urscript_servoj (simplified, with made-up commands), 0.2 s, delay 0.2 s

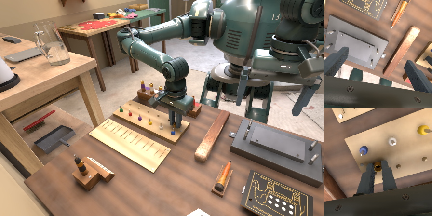R joints 83 49 -89 109 -96 88 78, 433 -200 27, 0 0 -100, -30 -95 0, 15. L joints 106 18 -88 82 -75 98 -114, 479 42 200, 0 0 -100, 0 -100 0, 110. Torso joints 308. Base. Camera 870 -54 455, -72 -32 -61, -37 93 -5
right: servoj([1.4508, 0.8579, -1.5503, 1.9099, -1.6707, 1.5280, 1.3627])
right: rq_move(220)
left: servoj([1.8531, 0.3094, -1.5438, 1.4341, -1.3176, 1.7171, -1.9945])
left: rq_move(0)
set_torso([0.308])
set_base([0.000, 0.000, 0.0000])

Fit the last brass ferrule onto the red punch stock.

right: servoj([1.4638, 0.8591, -1.5407, 1.9136, -1.6563, 1.5437, 1.3606])
right: rq_move(254)
left: servoj([1.8532, 0.3099, -1.5437, 1.4351, -1.3176, 1.7170, -1.9941])
